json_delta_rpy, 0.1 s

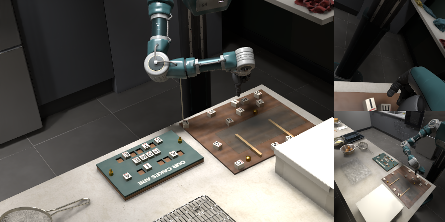R 313 40 95, 1 0 -100, -96 29 0, 25, tips 15 19 125, 15 74 126, 7 44 74, -10 40 66, -21 39 59. Base. Camera 1990 -693 1268, -80 21 -57, 30 95 -7

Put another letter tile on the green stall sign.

{"arm": {"position": {"x": -5.8, "y": 17.7, "z": 0.4}, "rotation": {"roll": 0.1, "pitch": 0.0, "yaw": 6.0}}}
